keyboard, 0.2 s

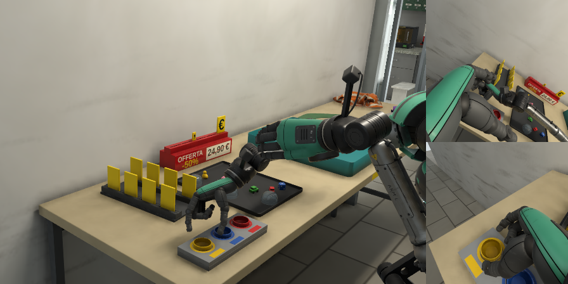R 10 562 1004, -7 80 -60, -99 0 12, 40, tips 15 9 124, 15 84 126, 6 43 74, -10 40 66, -21 39 59. L 176 290 919, 7 43 90, 100 -5 -5, 96, tips 15 12 123, 21 -106 124, 4 -106 125, -13 -107 122, -28 -104 102. Base. Camera 1480, 2 32 95, 100 -5 0

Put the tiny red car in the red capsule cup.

R> d19 r15 w33 x1
